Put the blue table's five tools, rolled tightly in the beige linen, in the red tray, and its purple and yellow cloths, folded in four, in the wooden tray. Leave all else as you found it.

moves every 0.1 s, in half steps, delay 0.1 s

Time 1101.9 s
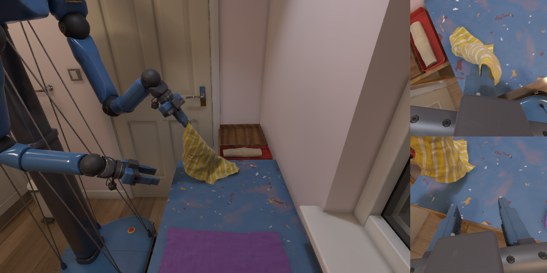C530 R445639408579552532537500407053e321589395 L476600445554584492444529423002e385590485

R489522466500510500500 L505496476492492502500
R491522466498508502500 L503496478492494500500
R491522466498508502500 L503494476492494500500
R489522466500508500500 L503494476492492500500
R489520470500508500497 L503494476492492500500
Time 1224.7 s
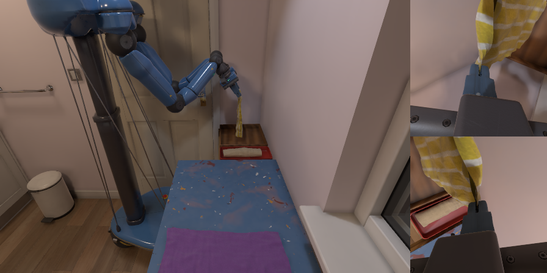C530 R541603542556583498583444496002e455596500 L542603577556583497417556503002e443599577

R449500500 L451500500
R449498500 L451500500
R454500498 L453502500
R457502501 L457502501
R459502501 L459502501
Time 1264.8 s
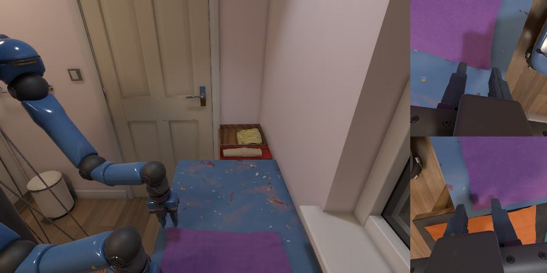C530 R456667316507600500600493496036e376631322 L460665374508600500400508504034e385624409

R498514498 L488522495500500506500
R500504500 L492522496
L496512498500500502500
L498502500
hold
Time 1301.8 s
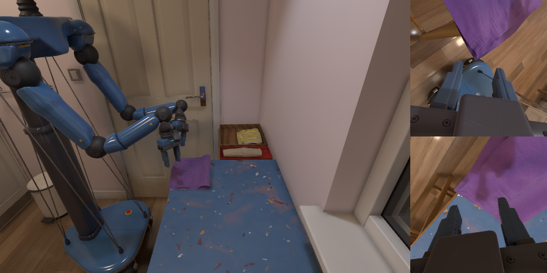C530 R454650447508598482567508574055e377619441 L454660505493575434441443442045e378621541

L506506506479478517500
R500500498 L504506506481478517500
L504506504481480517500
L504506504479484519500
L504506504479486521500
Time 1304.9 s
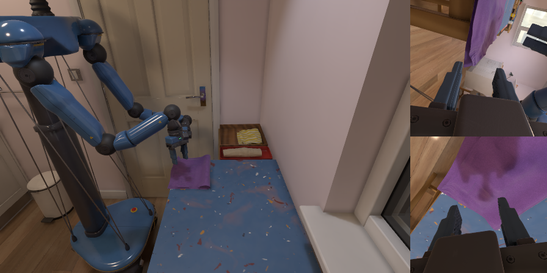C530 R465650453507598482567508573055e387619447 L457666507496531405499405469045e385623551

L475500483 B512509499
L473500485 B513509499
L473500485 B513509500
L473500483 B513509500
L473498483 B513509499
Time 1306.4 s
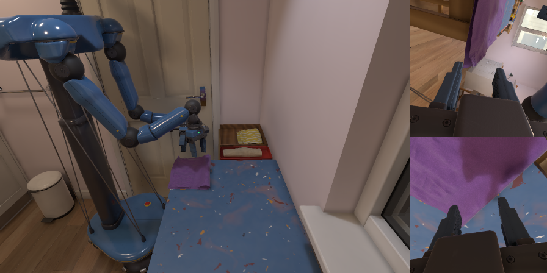C530 R485650466507598482568508573055e408619461 L457666506496531405499405469045e382628560

L481500489 B509507500
L484500491 B508506500
L486500491 B507505499
L488498491 B506504499
L488498493 B505503500
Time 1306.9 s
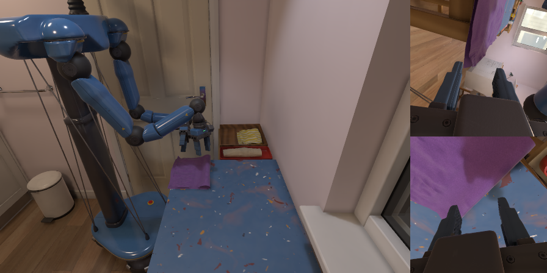C530 R490650469507598482568508573055e413619463 L458666506495531405499405469045e383629562

L490500494 B504503500
L494500496 B504502500
L496500498 B502502500
hold
hold
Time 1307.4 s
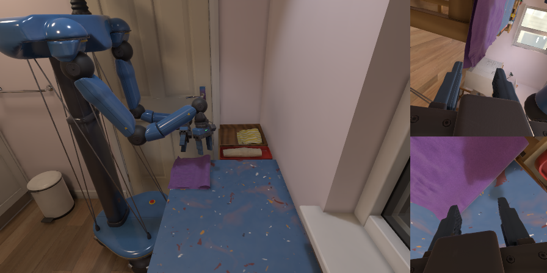C530 R492650470507598482568508573055e414619465 L458666507495531405499405469045e382629563

hold
hold
hold
hold
R501506514492490506500
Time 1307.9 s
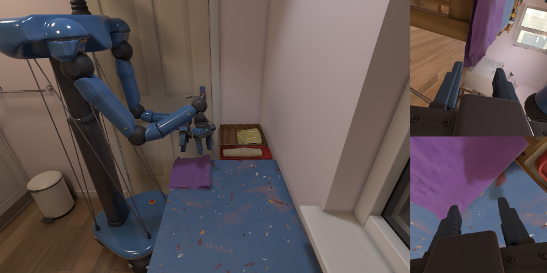C530 R492650470507598482568508573055e414619464 L457666506495531405499405469045e382629563

R499512530486480511503
R498512536485476513500
R498514534485476515500
R500514534485478513500
R501512532485478513500
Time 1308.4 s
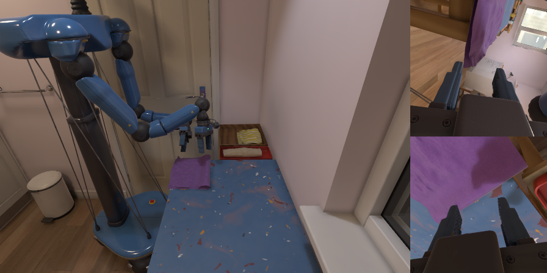C530 R492654479501595469549527583058e418616471 L457666507495531405499405469045e382629563

R501512532485476513500
R500514534485476513500
R500512534485478513500
R501512532485478513503
R501512532485476513500
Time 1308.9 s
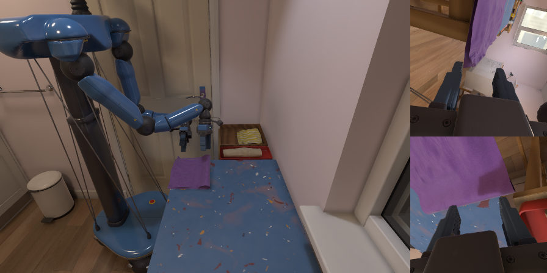C530 R492657488497589454526545586058e422612480 L457666507495531405499405469045e382629563

R502512534485476513500
R502512534485478513500
R501510530487480513500
R501506518492486508500
hold
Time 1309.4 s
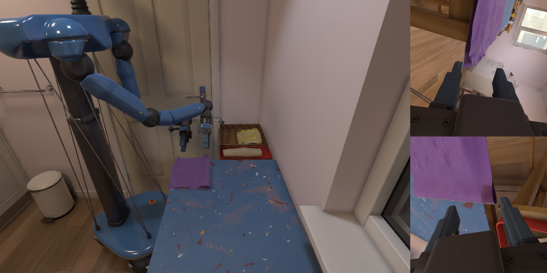C530 R493660496497582442503558582061e426606488 L457666507495531405499405469045e382629563

R498500500
hold
R500500500
hold
hold
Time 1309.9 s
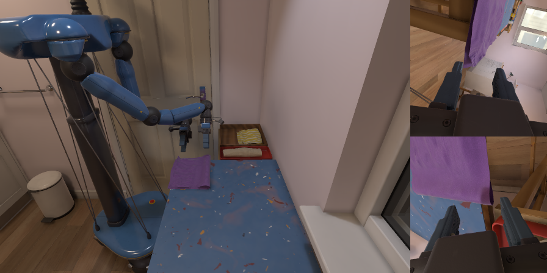C530 R492661496498582443503558582061e426606488 L457666507495531405499405469045e382629563

hold
R500504500 L500504500
R500516500e500520500 L500518500e500518500
R500532500e498538498 L500532500e498536500
R500540500e498544498 L500538500e498542500
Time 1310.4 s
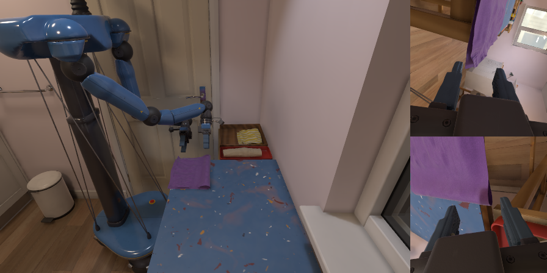C530 R492665496498582443503557582061e426610488 L457670507495531405499405469045e383633563

R500534500e500536500 L500534500e498536500
R500522500e500524500 L500522500e500524500
hold
hold
hold
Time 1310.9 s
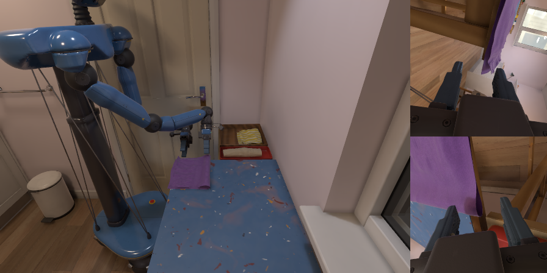C530 R493670496498582443503558582061e426615488 L458675507495531405499405469045e382638563

hold
hold
R500504498494500500500 L498498492498500500500
R502508496486498499500 L497496484
R504508494482496499500 L497496482496500500500
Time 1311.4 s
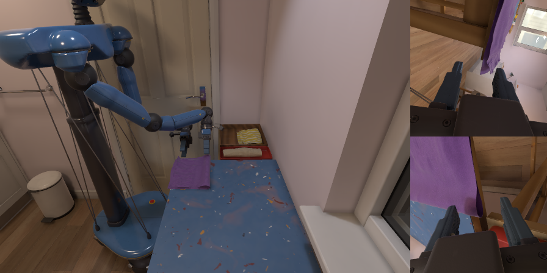C530 R493671496498579438503562579061e427614489 L457675505495530405499405470045e382638563

R504506494484496501500 L499496482
R502506494484498501500 L499498482496500500500
R502506494484498499500 L499498482496500500500
R502504494484496501500 L499498482496498500500
R502502492484496501500 L497498482
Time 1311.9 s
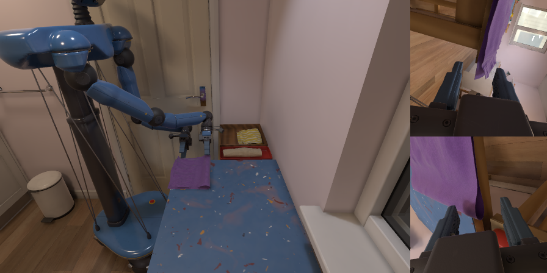C530 R493673494500568426500574568061e431608494 L457674500496527404499404473045e383638563

R500502490 L497498480498500500500
R500504490 L499498478
R499504486 L499500478
R499504482 L499500476
R499504480 L499500476
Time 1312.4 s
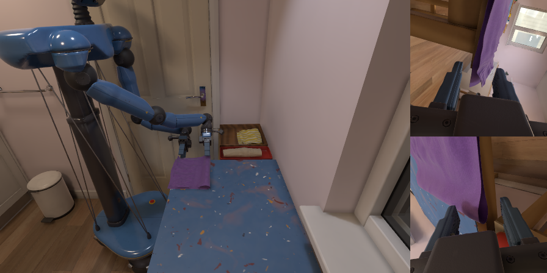C530 R493674490501565424500576565061e431609493 L457674494496526403499403474045e383638563

R499504480 L499500478
R499504482 L499500480
R499502484 L499500482
R499500488498500500500 L499500488
R500500492 L498500492
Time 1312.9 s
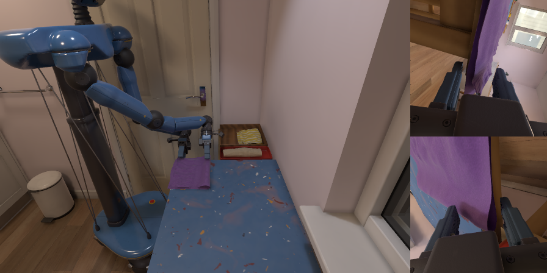C530 R493674486500564423499577564061e429612490 L457674488496526403499403474045e384638563

hold
L500498500
R500494500 L500494502
R500488500 L500488500
R500488500 L500486500
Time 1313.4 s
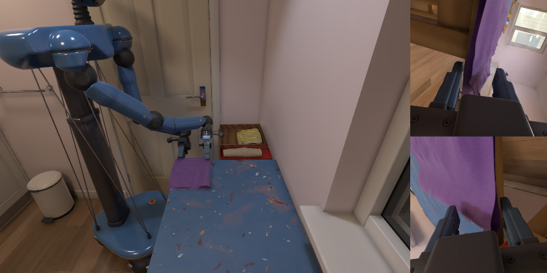C530 R493673485500564423500577564061e428613489 L456673488496526403499403474045e383638563

R500488500 L500486500
R498488498 L500486500
R498488498 L500484498
R500488500 L498484498
R500486500 L498486500
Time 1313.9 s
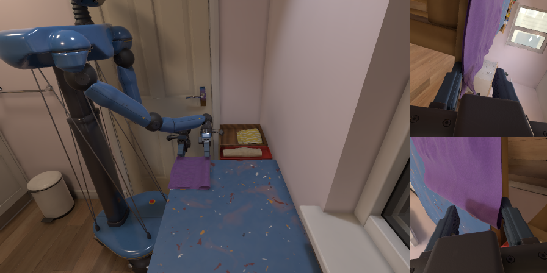C530 R493670485500564423500577564061e427614489 L456669488496526403499403474045e383638563

R500486500 L500486500
R500488498 L500486500
R500488498 L500486500
R500488498 L500488498
R500488498 L500488498
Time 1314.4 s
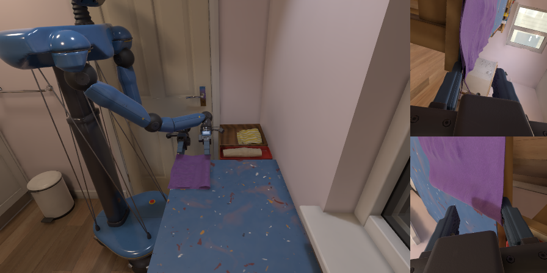C530 R493667485501564423500577564061e426615488 L456665488496526403499403474045e382638563

R500486496 L500486498
R500486496 L500486498
R500488498 L500488496
R498488498 L500488496
R498488496 L500488498
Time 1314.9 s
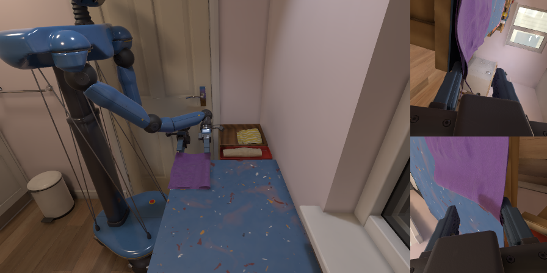C530 R493663484500564423500577564061e426616487 L456662487496526403499403474045e382638563

hold
hold
hold
R500498500500500500493 L500500500500500500493
hold
R500500500
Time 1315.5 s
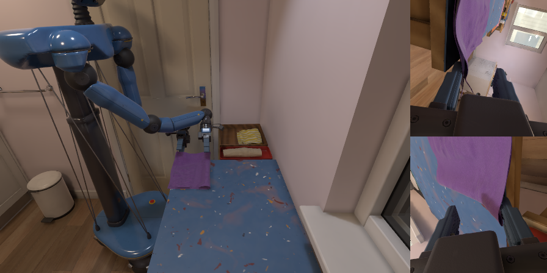C530 R493662484500564423499577564054e425616487 L456661487496526403499403474038e382638563

hold
R500500502500500500493 L500500498500500500495
R500504504 L500504500
R500506504500500500493 L500506502500500500494
R500506504 L500506502
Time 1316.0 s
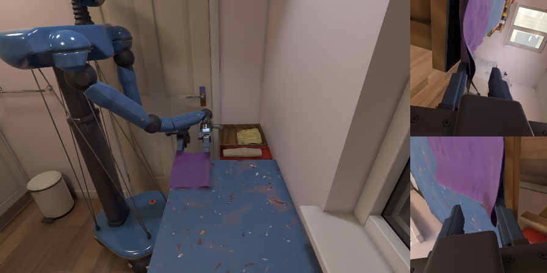C530 R493663484500564423499577564040e426616487 L456662487496526403499403474027e382638563

R500506506500500500493 L500504500500500500495
R500506506 L500504500
R498506504500500500493 L498506500500500500494
R498506504 L500506502
R498506504500500500493 L500506502500500500494
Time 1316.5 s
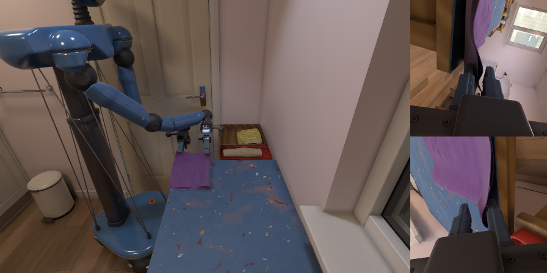C530 R493665486500564423500577564026e426615489 L456664487496526403499403474016e382638563

R500506504 L500504500
R500506506502500500493 L500504500500500500497
R500504506 L500506502
R500504504500500498496 L498506502500500500497
R500506504 L498506500
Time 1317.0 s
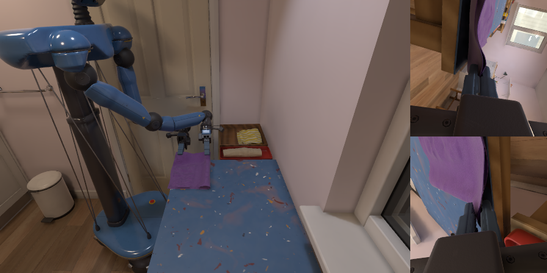C530 R493667487501565424500576565005e427614489 L456665487496526403499403474002e382638563

R500506504500500500497 L500504500
R500504504 L500502500
R498502504 L500502502
L500502500500500500504
L500500500
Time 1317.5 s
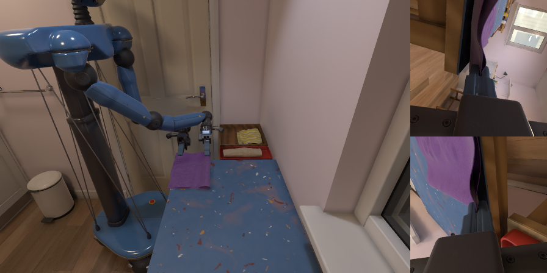C530 R493668488501564424500576564002e427613490 L456666488496526403499403474002e382638563

R500500500500500500504
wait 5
R500498498 L500498500
R500488500e500488500 L500488500e500488500
R500474500e500472500 L500472500e500472500
R498460500e498462500 L498460500e498462500
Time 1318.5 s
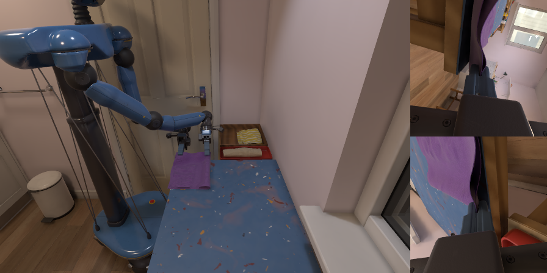C530 R493666488501564424500576564002e428610490 L457664488496526403499403474002e382635563

R498450500e498462498 L498452500e498458500
R500448500e498462498 L498448500e498460500
R500456500e498462500 L500456500e500462500
R500462500e500462500 L500462500e500462500
R500464500e500462500 L500464500e500462500
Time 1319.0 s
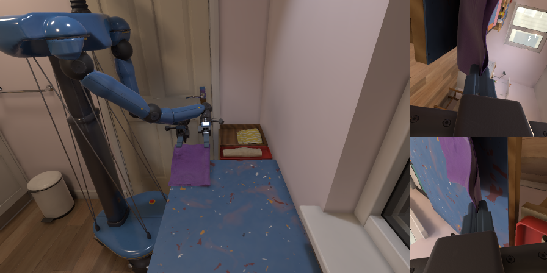C530 R493653488501565424500576565002e427599490 L456651488496526403499403474002e382624563

R500464500e500462500 L500466500e500462500
R500462500e500462500 L500462500e500462500
R500462500e500462500 L500462500e500462500
R500464500e500462500 L500466500e500462500
R500474500e502460502 L500474498e502462500
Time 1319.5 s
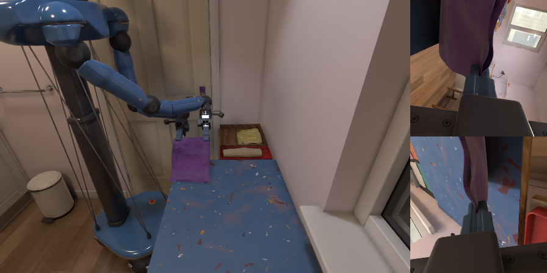C530 R493643488501564424500576564002e427589490 L456641488496526403499403474002e382613563

Re502474502 Le502476500
R498498500 L500498500
hold
R500498500
hold
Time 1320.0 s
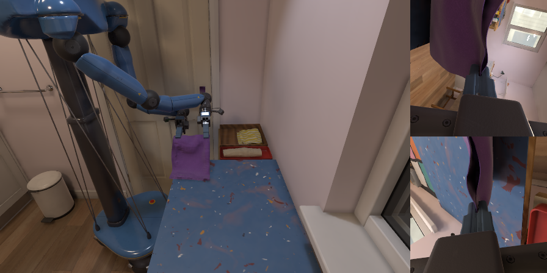C530 R493640488501564424500576564002e427586490 L457639488496526403499403474002e382611563

hold
R507494488506502500500 L508494492510504500500
R515488475512506499500 L515488485518506499500
R519488469514510501500 L519486483520508497500
R519488469512512501500 L519488483520510497500
R519488471512512499500 L517490487520512497500
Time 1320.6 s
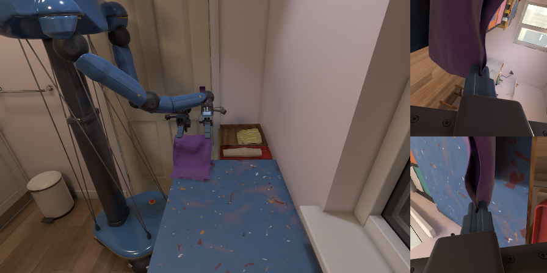C530 R496638483496571429503571571002e430586485 L460637485491538408496407463002e389610561

R517488473514512497500 L518488489520512495500
R517488475514512495500 L518486491520512495500
R515488475512512495500 L518486491520512493500
R515488475512514495500 L518488493520512491500
R515488475514514495500 L518490495520512491500
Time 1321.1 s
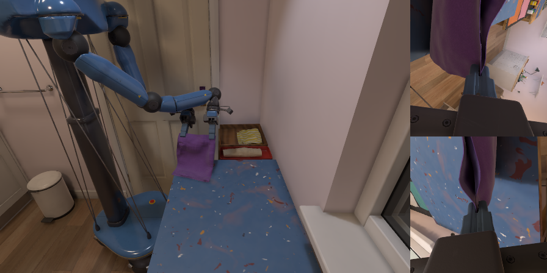C530 R501635476491579439514561578002e433585480 L465634482484555418486417447002e400608556

R513488477514514493500 L518490497520514489500
R511486479514516491500 L518488497519514487500
R511488481514516491500 L516486499519514487500
R509488482514516491500 L516488501519514487500
R509488484514516491500 L516488505519514485500
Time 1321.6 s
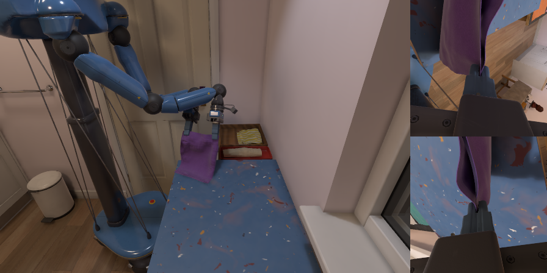C530 R505632470488587452530549582002e435585474 L470631481481571432470430435002e410605551

R507488486514516489500 L516488507519516483500
R507488486513518487500 L516488507519516483500
R505488488515518487500 L514488509519514483500
R504486490515518487500 L515488511519514481500
R502488492513516487500 L513488511519516479500
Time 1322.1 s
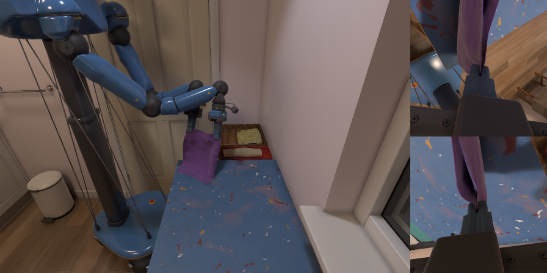C530 R507629466492594467549533581002e434587468 L475628483485585449450449430002e415602546

R500488494513516485500 L513488515519516479500
R498488496515518485500 L513488517519514479500
R498488498515518485500 L513488519519514477500
R496488500513518483500 L513488519517516477500
R496488502513518483500 L511488522517514477500
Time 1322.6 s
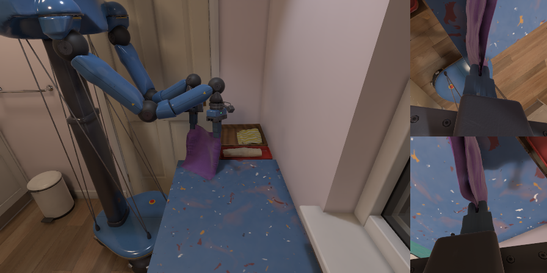C530 R507625465503598482567512574002e430592464 L479624489499595468430477432002e416601543

R494490504515516483500 L509488524517514475500
R492488508515516481500 L509490526517514475500
R490488508515518479500 L509490526517514475500
R488488511513518481500 L507488528517514475500
R489488513513516481500 L507486530517512475500
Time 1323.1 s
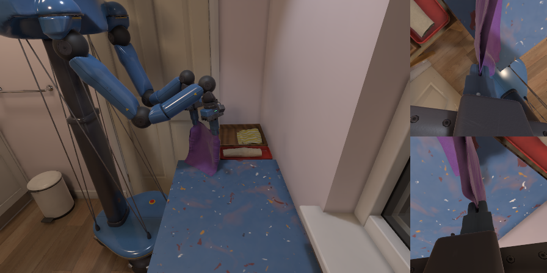C530 R504622467518598495578489562002e422598461 L482621496519597483419506441002e411603544

R489488517513516479500 L507488530517512473500
R487490517513516479500 L507490530517514473500
R485490519513516479500 L506488534515512475500
R483488521513516481500 L504488534513512475500
R483488525511516485500 L504490534511514481500
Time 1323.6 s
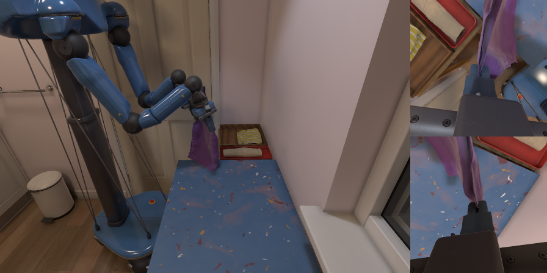C530 R500619472537593503582466546002e410603461 L483618504541591493418533454002e403606547

R481488527508516490500 L502488536509516488500
R481490527508516492500 L502488538508516492500
R481490529508516492500 L502490538508516492500
R479488529508516492500 L502490536508516492500
R477488531508514494500 L500488538508514492500
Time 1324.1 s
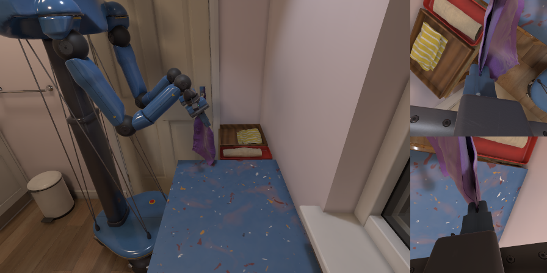C530 R495615480546589503584456530002e403606462 L484615515548587493416545470002e398608553

R478488533508514494500 L498488538508514494500
R478488535508514494500 L496488538510514494500
R478488535508514494500 L496488538510514494500
R478490535508512494500 L496490540508512494500
R476488537508512496500 L496490540506512494500
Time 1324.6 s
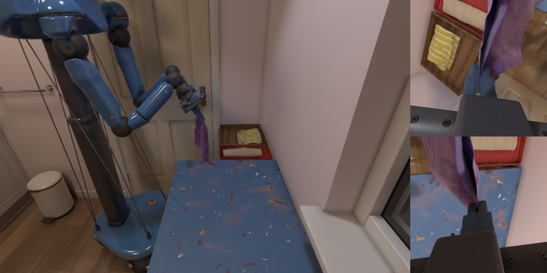C530 R489613488551586503585449516002e397608464 L483612525553585493415551484002e393609557

R476488537508512496500 L494488538508512496500
R476488537506510496500 L492488538508510496500
R476490539506510498500 L492490538506508496500
R476488539506510498500 L492490538506510498500
R478488537506508498500 L490488539506510498500
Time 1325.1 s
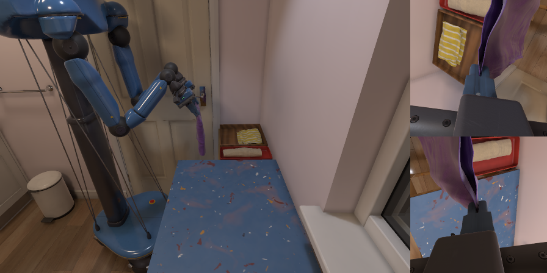C530 R483610499554584503584446504002e394608467 L481609536556583492417555496002e389610561

R478488537506508498500 L490488539506508498500
R480488535506506498500 L490490535506506500500
R487492521504504500500 L493494520
R496498506
hold
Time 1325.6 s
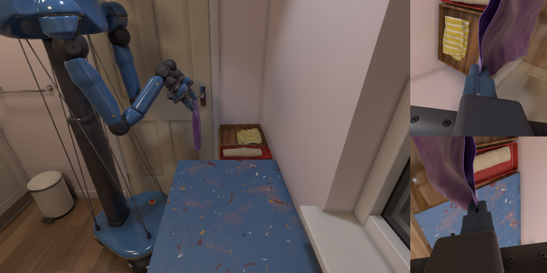C530 R478607507556583503583444496002e394608469 L479607544556583493417556503002e387610562

hold
hold
L500498500500502500500
B502500502
B507502507
